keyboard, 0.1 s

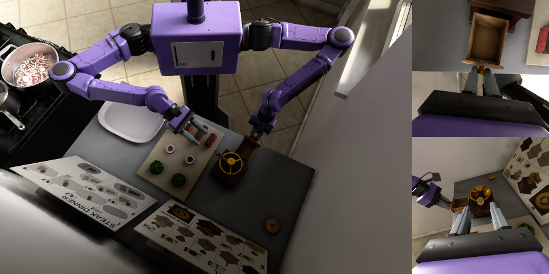R -31 875 378, 73 47 -50, -56 0 -83, 44. L 198 1021 440, -19 94 -28, -82 1 58, 16. Base. Camera 1074, -1 92 40, 100 1 0

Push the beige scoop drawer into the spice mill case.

L> a2 f3 s1 x16
